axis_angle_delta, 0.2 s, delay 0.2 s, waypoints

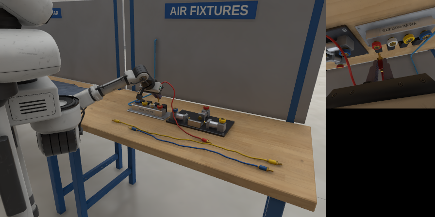R 801 323 125, 65 32 -68, -45 89 -1, 14. Camera 156 -655 490, 54 77 -35, 83 -56 2

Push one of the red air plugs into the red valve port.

position: 0.6 -0.1 -1.4; rotation: -0.66 0.75 -0.05 0.4; gripper: 0.0
